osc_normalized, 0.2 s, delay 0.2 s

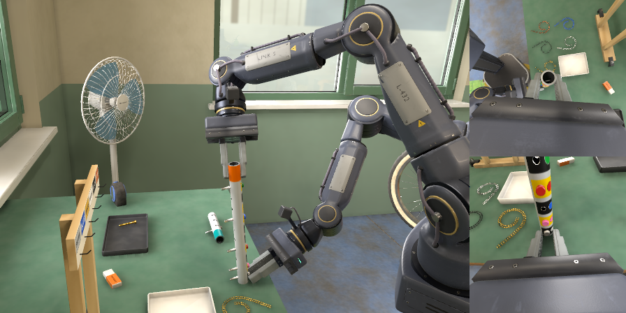R 443 279 17, 43 73 -53, 86 -51 0, 20. L 471 325 279, -44 35 -83, 74 66 -11, 25. Camera -31 913 582, 62 -72 -33, -75 -66 4

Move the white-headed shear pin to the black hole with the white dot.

[-0.016, -0.032, 0.010, 0.000, 0.000, 0.000, 0.64, 0.000, -0.001, 0.000, 0.000, 0.000, 0.000, 0.99]
